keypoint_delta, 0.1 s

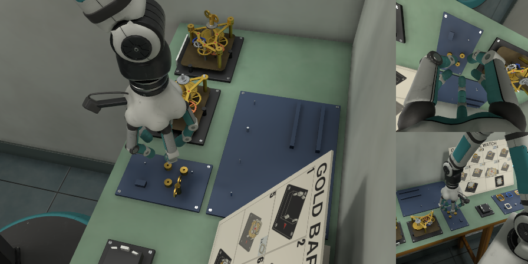R -103 626 479, 0 100 0, 74 0 67, 41, tips 0 -28 147, 29 -10 146, 17 23 147, -17 23 146, -29 -9 146. Base. Camera 711, -5 78 62, 100 6 0

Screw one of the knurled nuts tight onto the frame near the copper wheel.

R501527499504500502495501497t500503499i495502499m497497499r503497499l505502499 B500500500
